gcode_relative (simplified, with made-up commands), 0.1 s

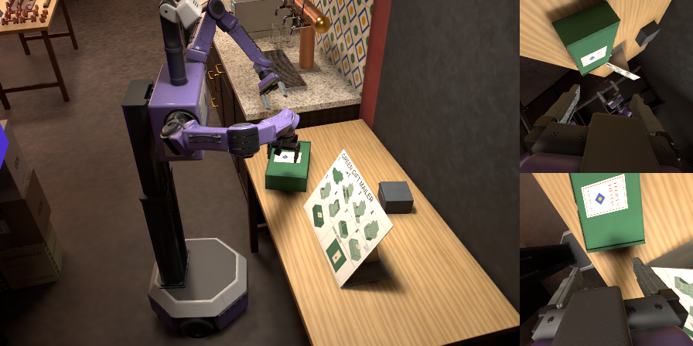R 429 -76 201, -6 27 -96, 98 -17 -11, 94. L 420 289 248, 27 -85 -45, 73 -12 67, 94. Base. Camera 341 -1523 1279, 0 78 -62, 100 -2 -3

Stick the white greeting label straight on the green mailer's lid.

T1 G91 G1 X-0.3 Y-1.8 Z1.0 A-0.1 B-0.1 C-0.1 S94.0
T2 G91 G1 X0.0 Y0.0 Z0.0 A0.0 B0.0 C0.0 S94.0
